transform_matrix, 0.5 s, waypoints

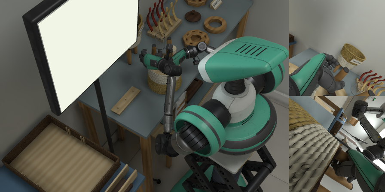R 513 -97 185, 89 44 -11, -45 89 -9, 0, tips 35 64 102, 20 39 67, 5 38 66, -9 35 60, -22 34 56. L 539 -79 246, 59 -69 -42, -76 -65 0, 54, tips 15 -11 124, 22 -80 126, 4 -80 125, -12 -78 121, -28 -81 110. Base. Camera -351 832 1506, 45 -43 -78, -72 -69 -4
right matrix: -0.055 -0.451 0.891 0.513 -0.124 0.888 0.442 -0.097 -0.991 -0.086 -0.105 0.185; gripper: 0.000; thumb: 0.035 0.064 0.102; index: 0.020 0.039 0.067; middle: 0.005 0.038 0.066; ring: -0.009 0.035 0.060; little: -0.022 0.034 0.056
left matrix: 0.271 -0.763 0.586 0.539 -0.317 -0.646 -0.694 -0.079 0.909 0.002 -0.417 0.246; gripper: 0.054; thumb: 0.015 -0.011 0.124; index: 0.022 -0.080 0.126; middle: 0.004 -0.080 0.125; ring: -0.012 -0.078 0.121; little: -0.028 -0.081 0.110
base: 0.000 0.000 0.000

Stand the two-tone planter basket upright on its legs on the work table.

right matrix: -0.050 -0.441 0.896 0.512 -0.096 0.895 0.435 -0.096 -0.994 -0.064 -0.087 0.182; thumb: 0.034 0.065 0.102; index: 0.021 0.047 0.057; middle: 0.005 0.046 0.058; ring: -0.010 0.043 0.054; little: -0.022 0.040 0.049
left matrix: 0.271 -0.764 0.586 0.533 -0.317 -0.646 -0.695 -0.073 0.909 0.002 -0.417 0.250; gripper: 0.057; index: 0.022 -0.083 0.126; middle: 0.004 -0.083 0.125; ring: -0.012 -0.083 0.121; little: -0.028 -0.085 0.109
